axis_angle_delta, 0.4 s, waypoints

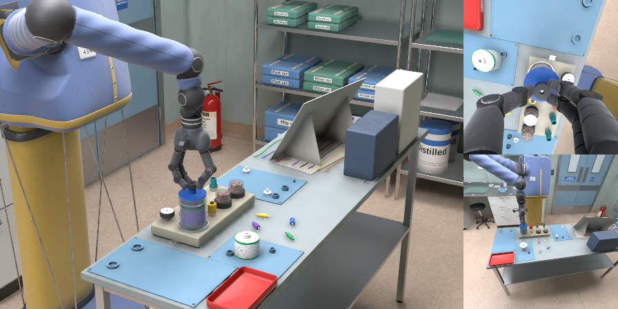R 670 -216 147, -1 0 -100, -99 -13 1, 21, tips 0 -22 176, 15 21 177, -15 21 178. Base. Camera 1767 -1875 1052, -46 80 -38, 87 50 0

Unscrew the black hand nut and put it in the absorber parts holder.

position: -0.1 0.2 0.1; rotation: 0.00 0.00 1.00 45.7; gripper: 0.6; thumb: 0.0 2.5 -1.1; index: 0.0 -1.9 -0.7; middle: 0.0 -2.0 -0.7
base: 0.0 -0.1 0.0
